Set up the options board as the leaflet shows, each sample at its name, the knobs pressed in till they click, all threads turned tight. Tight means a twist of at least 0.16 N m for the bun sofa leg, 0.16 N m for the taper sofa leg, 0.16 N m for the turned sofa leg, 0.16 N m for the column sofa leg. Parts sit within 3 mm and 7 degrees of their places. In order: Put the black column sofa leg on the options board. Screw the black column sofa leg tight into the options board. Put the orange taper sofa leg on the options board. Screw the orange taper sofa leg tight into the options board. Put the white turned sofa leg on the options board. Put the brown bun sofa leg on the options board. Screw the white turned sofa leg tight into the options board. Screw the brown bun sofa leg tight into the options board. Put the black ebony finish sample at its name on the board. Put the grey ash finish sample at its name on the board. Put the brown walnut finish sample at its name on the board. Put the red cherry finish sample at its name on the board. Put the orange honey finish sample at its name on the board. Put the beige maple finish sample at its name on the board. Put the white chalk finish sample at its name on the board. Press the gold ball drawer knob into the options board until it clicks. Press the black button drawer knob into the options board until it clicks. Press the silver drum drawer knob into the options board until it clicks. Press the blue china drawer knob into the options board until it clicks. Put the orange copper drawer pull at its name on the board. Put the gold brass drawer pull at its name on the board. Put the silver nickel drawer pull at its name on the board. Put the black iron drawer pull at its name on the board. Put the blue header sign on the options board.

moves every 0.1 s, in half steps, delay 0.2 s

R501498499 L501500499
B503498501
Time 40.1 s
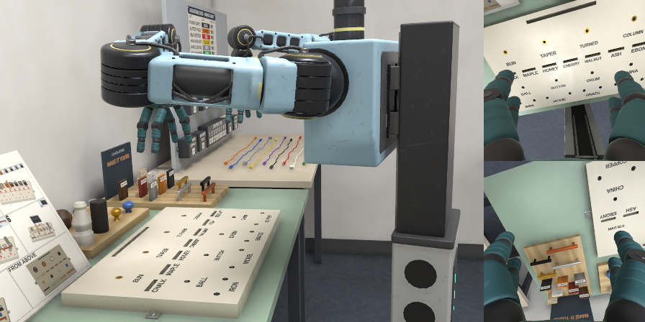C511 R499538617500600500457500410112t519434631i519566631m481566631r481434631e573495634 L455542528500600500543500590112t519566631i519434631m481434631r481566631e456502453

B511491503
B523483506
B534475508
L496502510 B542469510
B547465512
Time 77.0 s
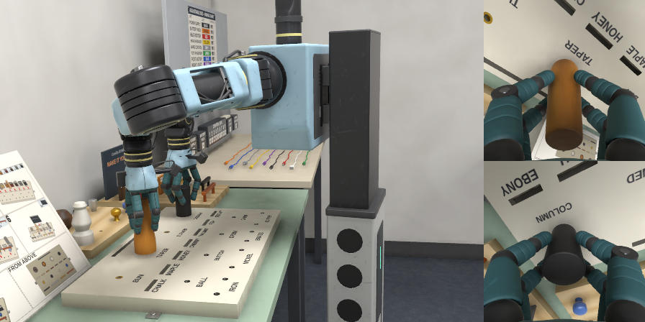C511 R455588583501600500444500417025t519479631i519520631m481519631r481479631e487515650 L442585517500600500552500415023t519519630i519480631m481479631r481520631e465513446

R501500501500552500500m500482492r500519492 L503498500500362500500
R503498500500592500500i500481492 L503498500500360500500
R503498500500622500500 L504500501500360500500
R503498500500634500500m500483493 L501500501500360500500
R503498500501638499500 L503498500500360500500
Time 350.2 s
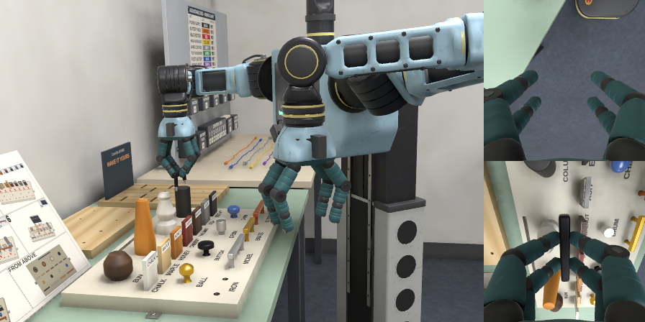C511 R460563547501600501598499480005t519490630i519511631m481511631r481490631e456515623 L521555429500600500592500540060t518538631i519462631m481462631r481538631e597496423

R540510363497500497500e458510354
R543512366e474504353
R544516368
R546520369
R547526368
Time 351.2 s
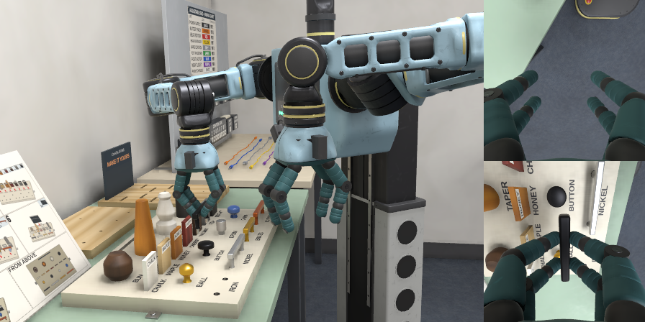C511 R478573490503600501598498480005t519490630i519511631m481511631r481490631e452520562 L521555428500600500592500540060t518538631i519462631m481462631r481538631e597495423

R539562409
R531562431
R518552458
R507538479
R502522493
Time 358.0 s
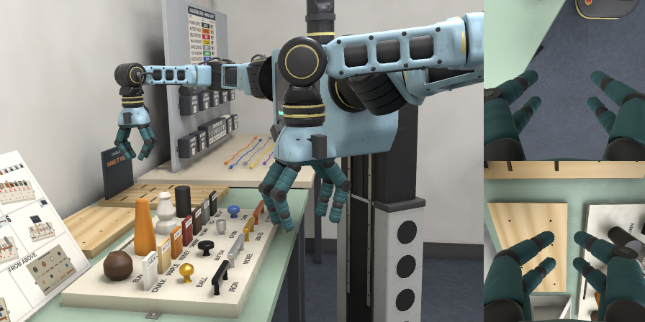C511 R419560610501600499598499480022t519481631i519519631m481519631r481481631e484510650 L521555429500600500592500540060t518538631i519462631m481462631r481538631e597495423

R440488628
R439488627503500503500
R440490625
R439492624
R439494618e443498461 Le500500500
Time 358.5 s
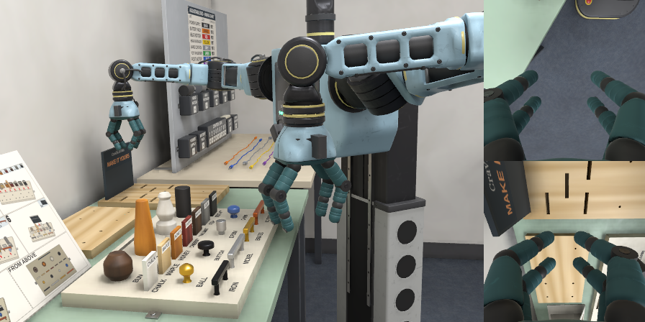C511 R407558634501600499598499480022t519481631i519519631m481519631r481481631e481510648 L521555429500600500592500540060t518538631i519462631m481462631r481538631e597495423

R446496605
R455496589
R468498565
R480502542
R490502521
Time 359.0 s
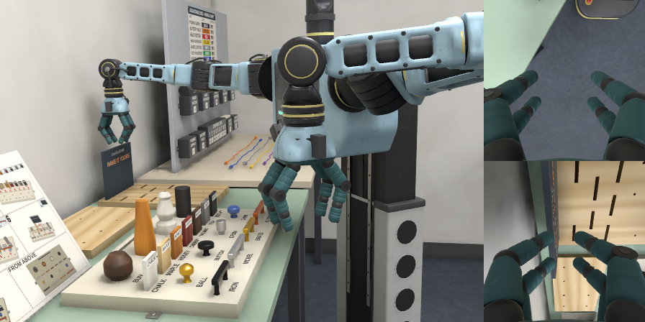C511 R395557657500600498598499480022t519481631i519519631m481519631r481481631e468509639 L521555429500600500592500540060t518538631i519462631m481462631r481538631e597495423

hold
hold
R501498501
hold
hold
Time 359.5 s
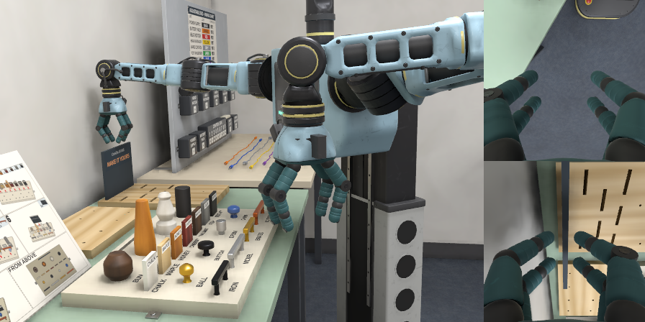C511 R393557661500600500598500480022t519481631i519519631m481519631r481481631e465509636 L521555429500600500592500540060t518538631i519462631m481462631r481538631e597495423

R503512497
R504526499
R504540499501502499500
R504544499
R504540499
R504530499
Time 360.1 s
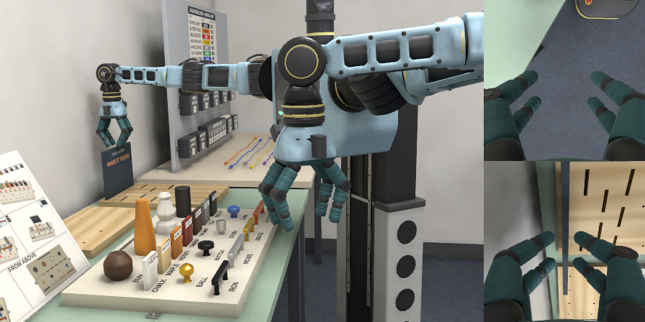C511 R393563661501600500598500479022t519481631i519519631m481519631r481481631e465511636 L521555429500600500592500540060t518538631i519462631m481462631r481538631e597495423

R503516500
hold
hold
hold
hold
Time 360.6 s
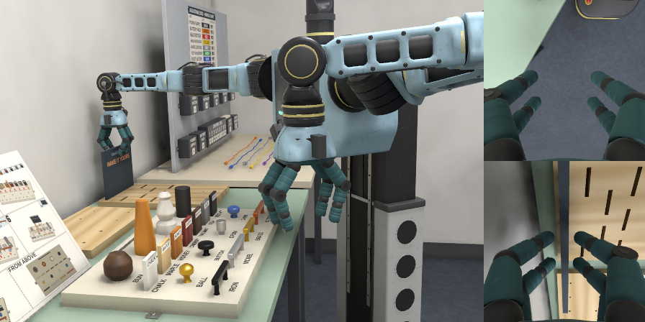C511 R393568661501600500598499479022t519481631i519519631m481519631r481481631e466512636 L521555429500600500592500540060t518538631i519462631m481462631r481538631e597495423

hold
R503498497
R504496496
hold
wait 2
Rt500506500i500496500m500495500r500505500
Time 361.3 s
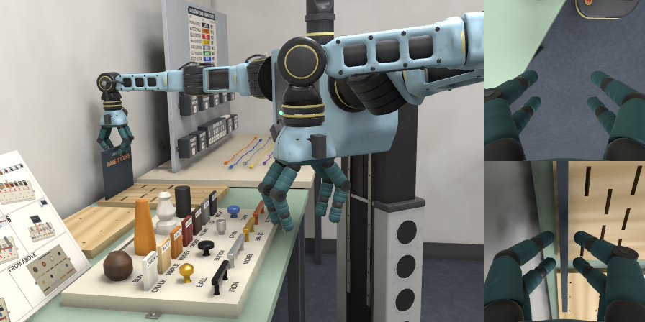C511 R393567660501600500598500479022t519481631i519519631m481519631r481481631e466512637 L521555429500600500592500540060t518538631i519462631m481462631r481538631e597495423

hold
Rt500506500i500495500r500505500
Rt500506500i500495500m500495500r500505500
Rt500506500i500495500m500495500r500505500
Rt500506500i500495500r500505500
Rt500501499i500495500m500501500r500505500
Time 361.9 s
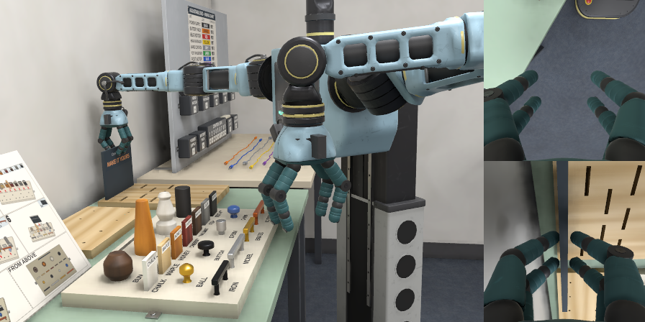C511 R393567660501600500598500479008t519489631i519513631m481513631r481487631e466512637 L521555429500600500592500540060t518538631i519462631m481462631r481538631e597495423

Ri500501500m500501500r500505500
Rt500507497i500493497m500492497r500506497
Rt500517493i500478489m500477489r500519489
Rt500524487i500466478m500465478r500531479
Rt500525485i500463474m500463474r500534476
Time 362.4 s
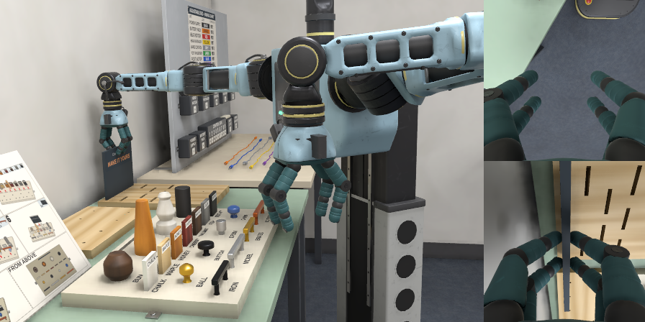C511 R393567660501600500598500479003t519493631i519512631m481511631r481492631e466512637 L521555429500600500592500540060t518538631i519462631m481462631r481538631e597495423

Ri500463474r500533476
R503492500
R503482500
R503468500
R504458496
R509454483501500501500
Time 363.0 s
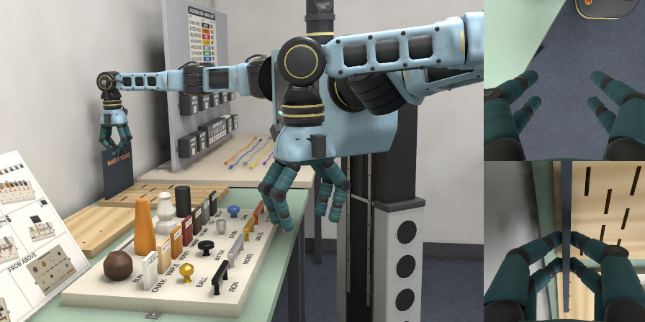C511 R393564660501600500598499479001t519493631i519511631m481510631r481493630e466512637 L521555429500600500592500540060t518538631i519462631m481462631r481538631e597495423

R515456466
R523464438
R531470414
R538480390499500499500
R541486376
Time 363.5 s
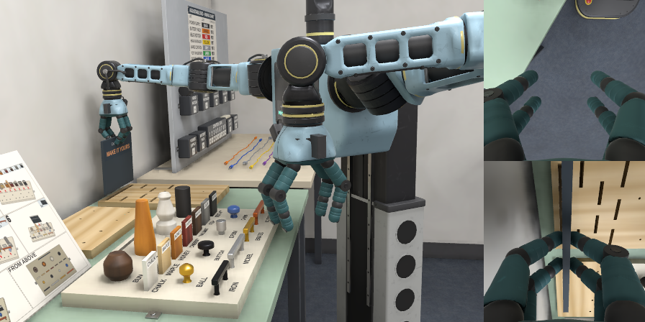C511 R396557652500600501598501479001t519493631i519511631m481510631r481493630e472510642 L521555429500600500592500540060t518538631i519462631m481462631r481538631e597495423

R543492369
R541496368
R541498368
R541500368
R540502366497498497500
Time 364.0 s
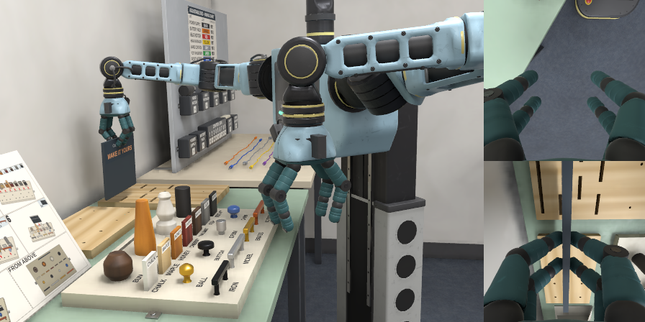C511 R404556624500600502598501479001t519493631i519511631m481510631r481493630e477510646 L521555429500600500592499540060t518538631i519462631m481462631r481538631e597495423

R540502366
R538502365
R540504366e461500471
R540504366e455500465
R540504366e451500458
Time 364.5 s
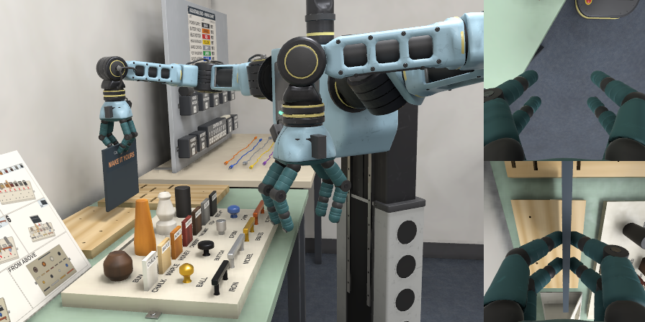C511 R412556596500600501598500480001t519493631i519511631m481510631r481493630e472511642 L521555429500600500592500540060t518538631i519462631m481462631r481538631e597495423

R540504366e448502450
R541504368
R540504369497500497500
R541504370
R541504370
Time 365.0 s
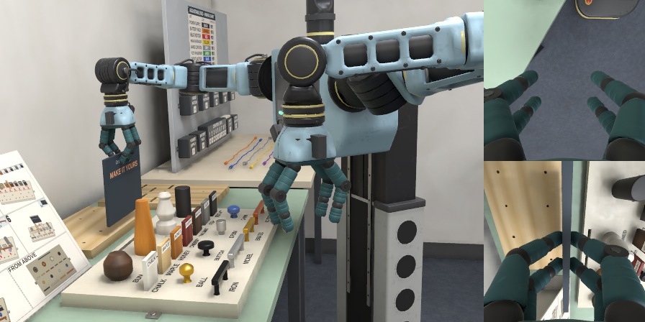C511 R420558567501600501598499480001t519493631i519511631m481510631r481493630e461511631 L521555429500600500592500540060t518538631i519462631m481462631r481538631e597495423

R543504375
R538504390
R534504408
R525504437
R516504462t499523486i500463473
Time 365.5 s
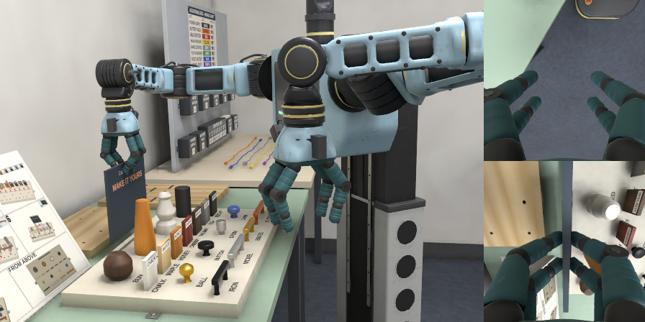C511 R428559542502600501598498480001t519493631i519511631m481510631r481493630e451513614 L521555428500600500592500540060t518538631i519462631m481462631r481538631e597495423

R509504483
R506502494
hold
R503498500
hold
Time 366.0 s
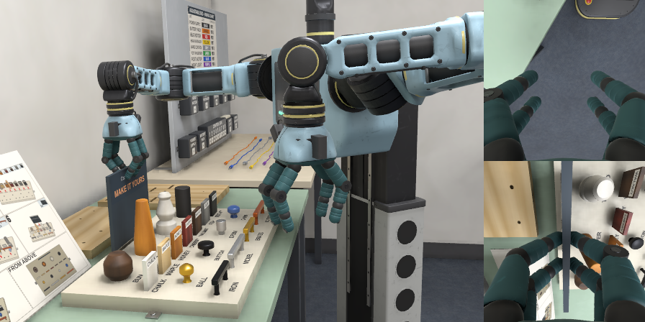C511 R430560536502600500598498480001t518493631i519510631m481510631r481493630e450513610 L521555428500600500592500540060t518538631i519462631m481462631r481538631e597495423

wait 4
R501498504
hold
R501500504
hold
hold
hold
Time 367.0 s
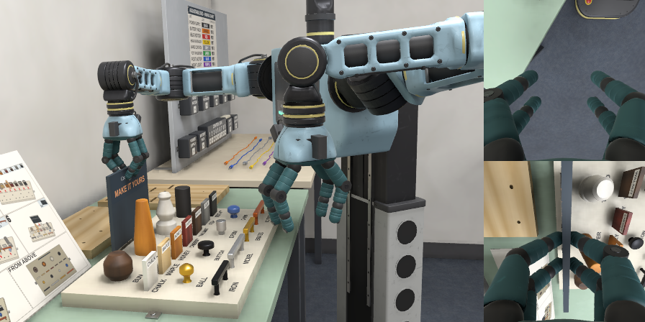C511 R430560536502600500598498480001t518493631i519510631m481510631r481493630e450513610 L521555428500600500592500540060t518538631i519462631m481462631r481538631e597495423

R500498503
R499500501
R497502500500498500500
R496504499
R497504500
R499506501
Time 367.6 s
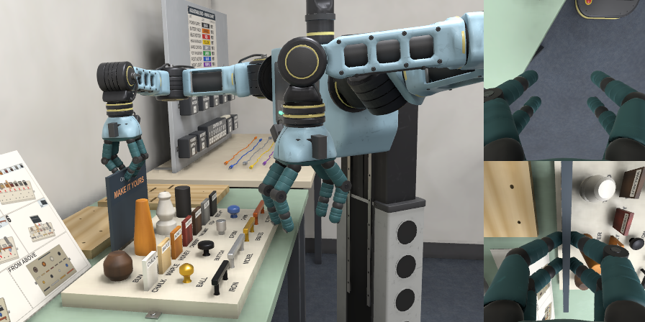C511 R430561536502600500598498481001t518493631i519510631m481510631r481493630e450513609 L521555428500600500592500540060t518538631i519462631m481462631r481538631e597495423

R501508501t500523487m500464474e499496496
R501510501
R501512501
R503512503
R503514503
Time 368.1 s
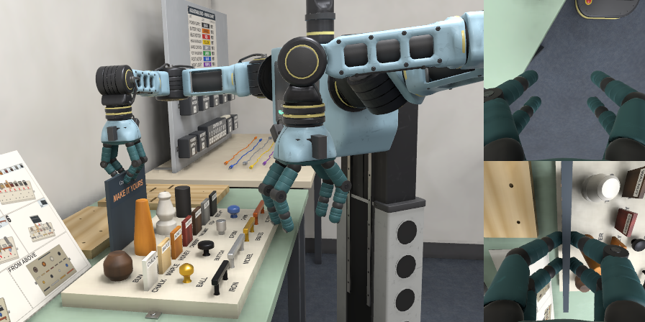C511 R429563536502600500598498481001t519493631i519511631m481510631r481493630e450513609 L521555428500600500592500540060t518538631i519462631m481462631r481538631e597495423

R501514501
R501512501
R501508501
hold
hold
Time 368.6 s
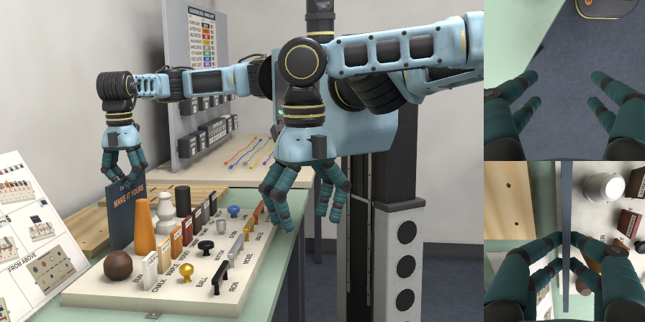C511 R429566536502600500598498481001t519493631i519510631m481510631r481493630e450515610 L521555428500600500592500540060t518538631i519462631m481462631r481538631e597495423

hold
Rt500493500i500499498m500499498r500498498
Rt500488499i500507499m500507499r500494499
Ri500506499m500506499r500494499
Rt500489499i500507499m500507499r500494498
Rt500498501i500503501m500503501r500495501
Rt500503501i500500501m500500501r500498501
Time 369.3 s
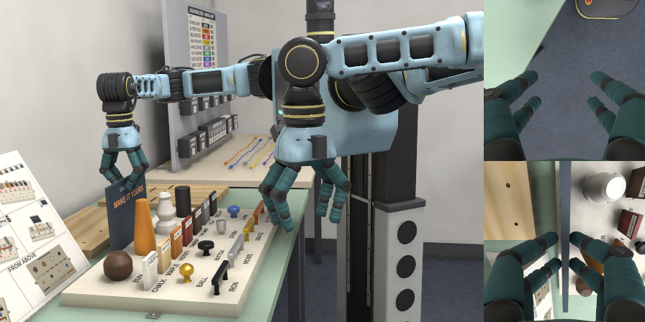C511 R429566536502600500598498481016t519482630i519515630m481515630r481487629e450515610 L521555428500600500592500540060t518538631i519462631m481462631r481538631e597495423

Rt500505501i500498501r500500502
Rm500498501
hold
hold
hold
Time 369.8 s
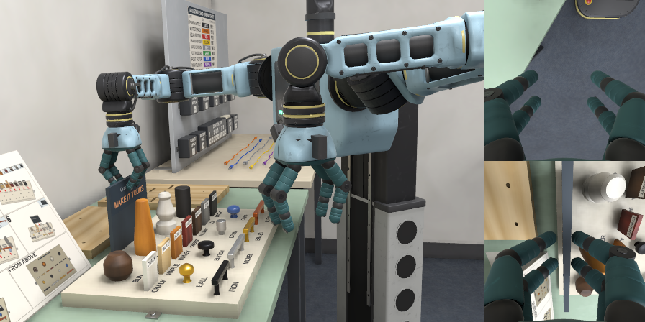C511 R429566536502600500598498481015t519484631i519516631m481516631r481484631e450515610 L521555428500600500592500540060t518538631i519462631m481462631r481538631e597495423

hold
hold
hold
hold
hold
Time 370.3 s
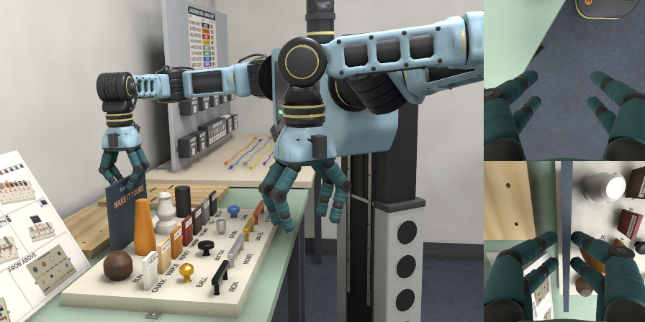C511 R429566536502600500598498481015t519484631i519515631m481515631r481485631e450515610 L521555428500600500592500540060t518538631i519462631m481462631r481538631e597495423

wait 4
R501492501t500495500i500506500m500506500r500494500
R503484503t500483500i500518500m500518500r500483500
R503468503t500479500i500522500m500522500r500478500
R503458506i500517500
R505454520500502500500
